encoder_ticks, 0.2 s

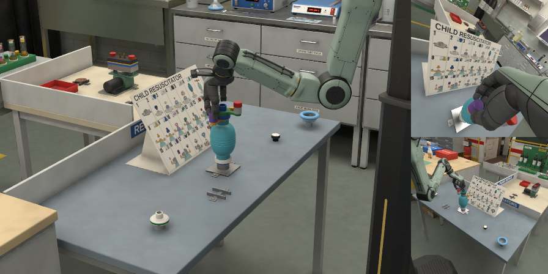R joints -46 6 110 -38 -105 66, 474 238 233, 0 0 -100, 83 -55 0, 23, tips 19 35 148, 31 77 150, 8 77 149, -14 52 67. Torso joints 771. Base. Camera -982 1617 994, 68 -62 -39, -68 -73 -2
1526,2117,3302,1618,856,2798,23,19,35,148,31,77,150,8,77,149,-14,52,67,771,0,0,2048

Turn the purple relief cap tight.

1526,2118,3301,1619,856,2797,24,19,35,147,31,79,150,8,79,149,-14,52,67,771,0,0,2048
